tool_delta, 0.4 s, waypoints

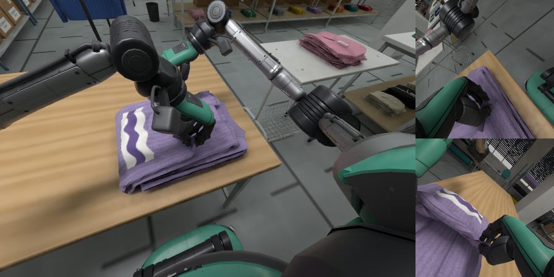R -89 302 398, -18 98 -7, -92 -19 -35, 2, tips 16 42 122, 21 59 125, 4 58 124, -12 55 122, -27 56 109. L -19 304 207, -19 98 -7, -91 -20 -36, 2, tips 16 -41 123, 21 -58 125, 4 -58 125, -13 -54 121, -28 -56 109. Base. Head -22 44. Camera 426, 6 81 58, 100 -7 0

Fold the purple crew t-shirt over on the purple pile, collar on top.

R500502500500500500498t501509497i499492498m500497499r500499500l500500500 L500502500500500500498t501489496i499509497m501503499r500500500l500499500 B500473500 E500500
